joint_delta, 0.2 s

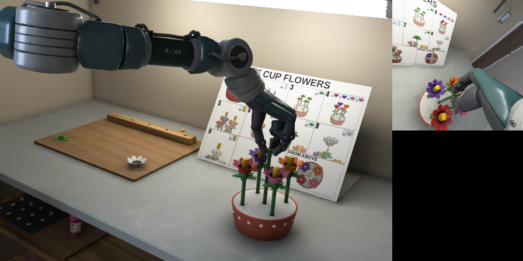R joints 87 118 -96 75 79 -45 25, 205 -799 187, 3 -1 -100, 48 -88 3, 6, tips 16 33 124, 24 54 126, 6 55 126, -10 43 56, -22 42 51. Torso joints 751. Base. Camera -699 -898 543, 90 26 -34, 29 -96 3

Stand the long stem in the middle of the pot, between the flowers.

R500500500500500500500503t500498500i500502500m501502500r500500500l501499500
